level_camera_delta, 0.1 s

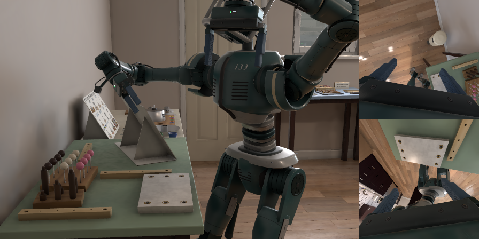R -164 252 1445, 56 78 -26, -17 42 89, 110. L 121 59 918, -11 98 -18, -88 -1 47, 110. Base. Camera 567, 0 21 98, 100 2 0

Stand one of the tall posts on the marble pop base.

R493524468501498512500 L500500500 B500500500
